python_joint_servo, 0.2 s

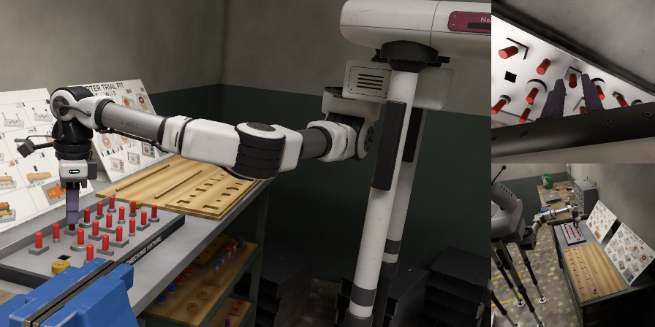R joints -85 90 83 76 91 96 139, 659 443 926, 0 1 -100, 76 -65 0, 26. Torso joints 622. Camera -30 1107 1294, 42 -87 -25, -89 -45 9
arm.servo_j([-1.476, 1.578, 1.455, 1.332, 1.597, 1.682, 2.425])
arm.gripper.move(0.026)
torso.move(0.622)

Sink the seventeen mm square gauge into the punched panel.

arm.servo_j([-1.485, 1.602, 1.433, 1.434, 1.564, 1.711, 2.315])
